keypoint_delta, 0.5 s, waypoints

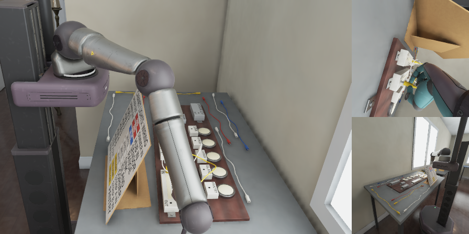R 98 648 737, 54 49 68, -78 -2 63, 1, tips 17 35 106, 19 56 108, 7 45 65, -10 42 58, -22 40 53. Base. Camera 1510, 3 46 89, 100 -6 0

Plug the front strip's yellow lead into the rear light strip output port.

R500504500496500503503500498t502505498i500496498m500500500r500500500l500500500
